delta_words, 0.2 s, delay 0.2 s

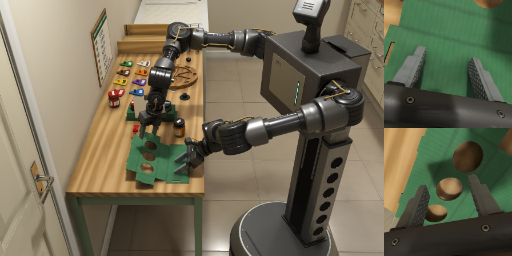R -198 1013 1353, -26 96 6, 76 17 63, 55. L -74 1124 1272, -76 65 0, 0 0 100, 60. Base. Camera 1141, -1 59 81, 100 1 0

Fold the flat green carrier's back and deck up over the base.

R left 12 up 2 near 2 tipnear 5 cw 17 tipright 3 L down 12 near 1 tipright 2 B500500500
